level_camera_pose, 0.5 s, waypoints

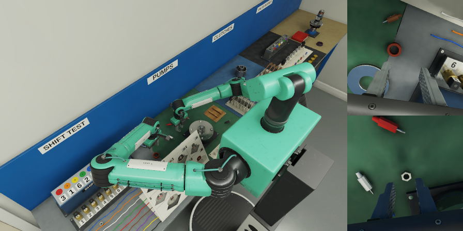R 12 1223 906, 0 100 0, 74 0 67, 32. L -137 1114 688, 0 100 0, -56 -1 -83, 45. Base. Camera 1273, -2 77 64, 100 2 0
R503806477500600500574500567032 L466779422500600500444499417045 B500500500

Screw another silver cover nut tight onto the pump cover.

R503815477500600500573500568032
